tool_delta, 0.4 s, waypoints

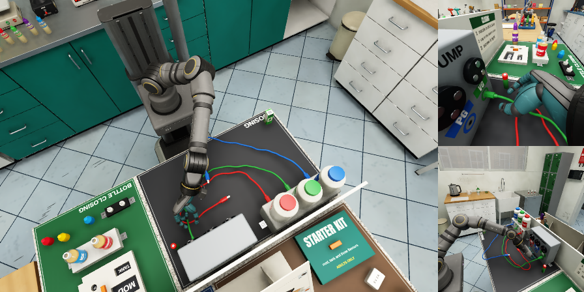R -144 814 124, 34 73 -59, -93 16 -33, 15, tips 13 20 104, 13 59 105, 5 37 62. Base. Camera 899, -6 89 45, 100 6 0

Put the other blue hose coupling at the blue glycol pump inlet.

R395420409474495507499t500500500i500500499m500500500 B500500500
